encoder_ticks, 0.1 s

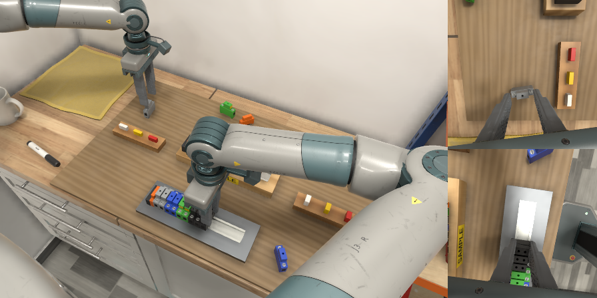R joints 92 27 -101 130 -95 81 9, 429 -73 73, 0 0 -100, -100 -7 0, 25. L joints 96 42 -104 88 -85 80 -33, 671 294 89, 0 0 -100, -98 -21 0, 44. Torso joints 732. Base. Camera 120 -258 748, 57 29 -77, 49 -87 4
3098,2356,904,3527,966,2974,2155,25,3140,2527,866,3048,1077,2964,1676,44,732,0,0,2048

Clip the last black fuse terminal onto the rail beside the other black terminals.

3099,2355,903,3525,970,2977,2151,0,3140,2527,866,3049,1076,2963,1676,44,732,0,0,2048
